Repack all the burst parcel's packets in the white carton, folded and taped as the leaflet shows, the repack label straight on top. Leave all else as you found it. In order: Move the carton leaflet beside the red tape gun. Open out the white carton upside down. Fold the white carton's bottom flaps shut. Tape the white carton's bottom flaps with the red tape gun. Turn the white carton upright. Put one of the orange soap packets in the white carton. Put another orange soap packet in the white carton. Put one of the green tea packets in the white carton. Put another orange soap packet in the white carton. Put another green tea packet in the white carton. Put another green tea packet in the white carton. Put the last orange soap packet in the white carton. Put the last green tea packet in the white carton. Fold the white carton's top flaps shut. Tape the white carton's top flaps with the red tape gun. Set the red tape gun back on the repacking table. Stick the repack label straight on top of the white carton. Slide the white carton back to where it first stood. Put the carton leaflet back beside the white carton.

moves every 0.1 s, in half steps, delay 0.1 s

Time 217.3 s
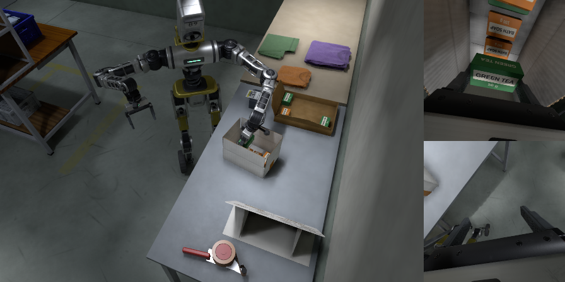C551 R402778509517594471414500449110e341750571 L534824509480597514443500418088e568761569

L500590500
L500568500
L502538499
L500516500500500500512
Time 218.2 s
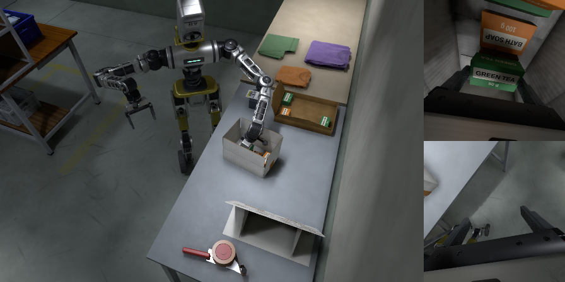C551 R402778509517594470414500449110e341750571 L535840509480597514443500418100e564768569

L500456500
L500410500
L500380500e524442504
L500372500
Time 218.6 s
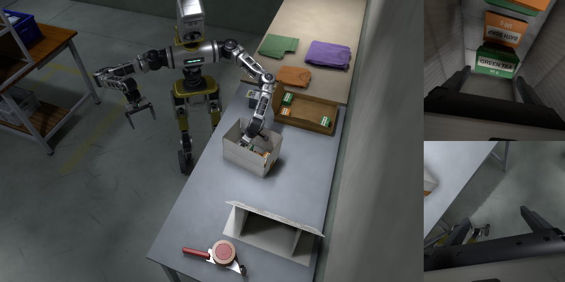C551 R402778509517594470414500449110e341750571 L534824509480597514443500418100e568761569

L503366501502502499500
L511374508502510499500
L538414523504536500500
L567460536508562503500
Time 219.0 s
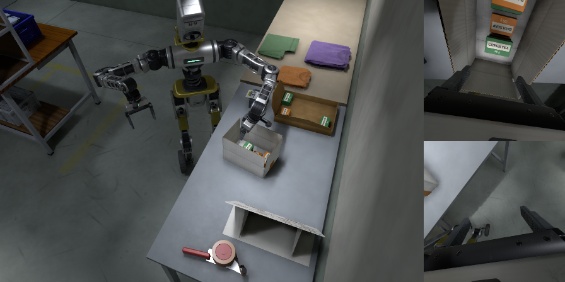C551 R401778509517594470414500449110e341750571 L536800510481597515438500422100e570752570

L579490543511574504500e515484513
Re500500500 L582500544510576502500
L582502544509576500500
Re497496504 L582502544509576500503e521480525
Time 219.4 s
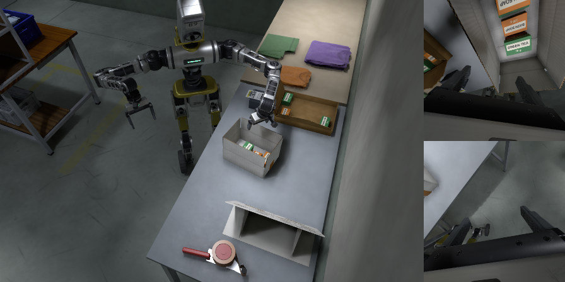C551 R402778509517594470414500450110e341750571 L556797521494595530404503472100e575747574

L583506541510576502500e521472528
L582502540508576503500e524478530
L582502540507576501500e527488536
L582504540508576498500e528494542
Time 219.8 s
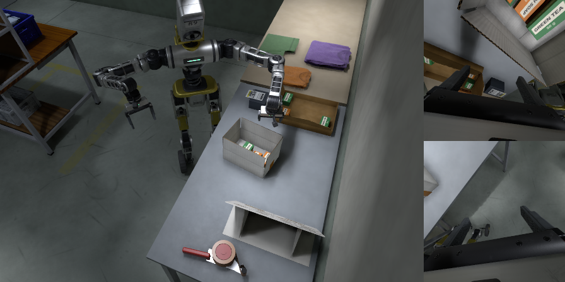C551 R402778509517594470414500449110e341749571 L571798528509593535402502521103e579744579

L584504539507576496500e530494552
L585502536507576496500e530496556
L584500534505576493500e531496567
L583502532503576492503e531502576
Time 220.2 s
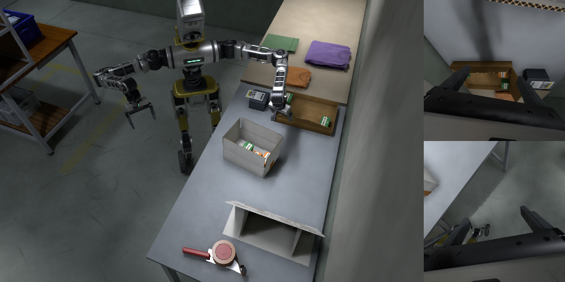C551 R402778509517594471414500449110e341750571 L590798537530591528429502571103e585742590

L581502533503576492500e528504584
L581502533503576492500e524502593
L583506532503576492500
L586510533502576490500
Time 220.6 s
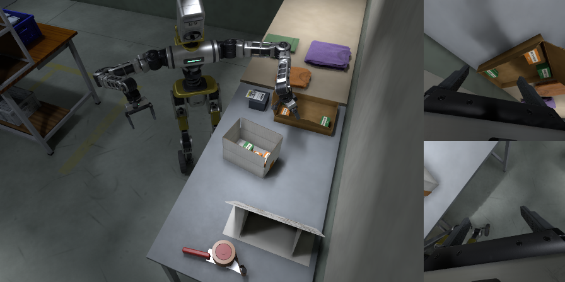C551 R402778509517594470414500449110e341750571 L607799544546589507479503598106e591743608

L594522540502574490500
L600534544503570492500
L601550546504556494500
L599562547502542495500
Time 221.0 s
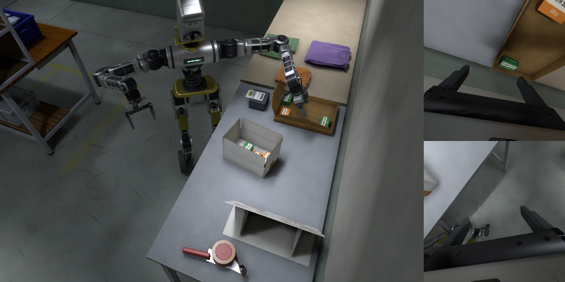C551 R402778509517594470414500449110e341750571 L631806554548586481535501594106e592747634

L595576547500524496500
L590586547499510498500
L584590543
L578584540
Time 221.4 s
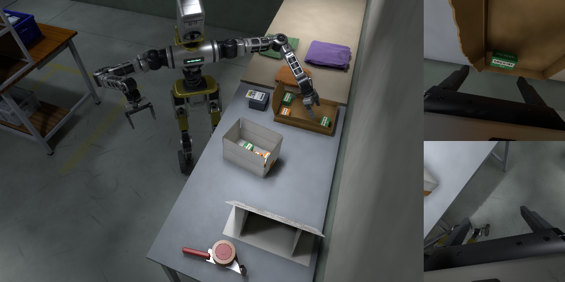C551 R402778509517594470414500449110e341750571 L648822563547585476546500589106e591747636

L550552524
L518518509
hold
L499500498
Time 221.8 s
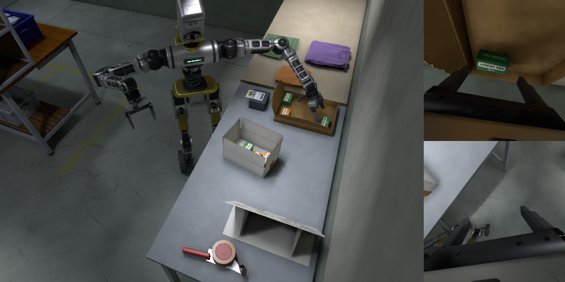C551 R402778509517594470414500449110e341750571 L657831567547585476546500589106e592749630

L503506496
L514528488
L525548483
L529554481500498500500
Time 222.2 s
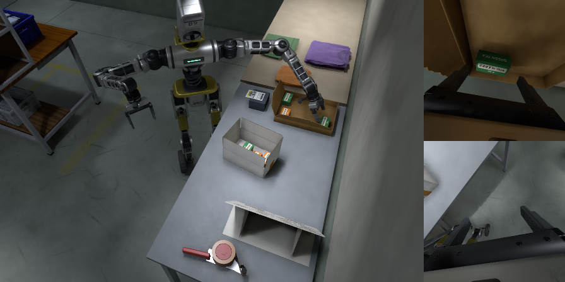C551 R402778509517594470414500449110e341750571 L659835566547585476546500589106e592749627

L526548485e494528434
L525542488e489532438
L523536488500500500495
L514526493
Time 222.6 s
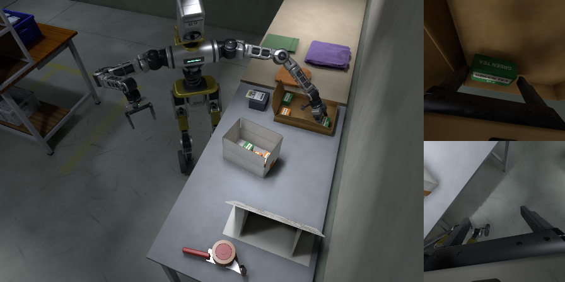C551 R402778509517594470414500449110e341750571 L664845563547585476545500589106e591756613

L505514497500500500479
hold
hold
hold
hold
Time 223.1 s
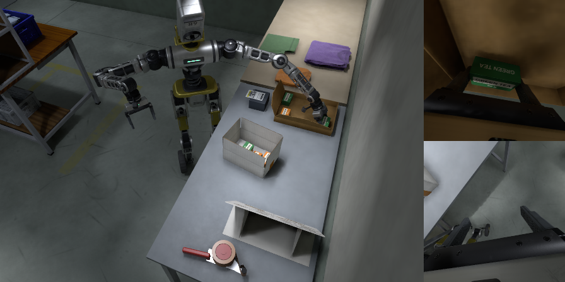C551 R402778509517594470414500449110e341750571 L666847562547585476545500589088e590761609

L500502500500500500490
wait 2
L499452498
L494402496
L477376489500500500500
L454380476500502500500
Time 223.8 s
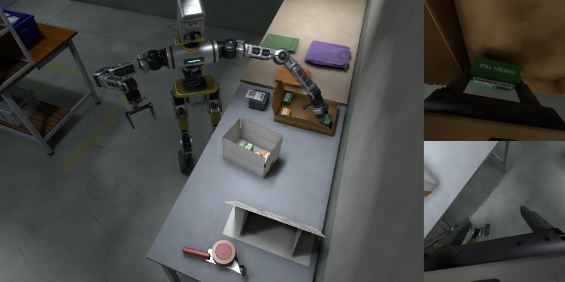C551 R402778509517594471414500449110e341750571 L665837561547585476545500589088e592753614

L440382465500504500500
L433384460
L424392455500504500500
L414404449
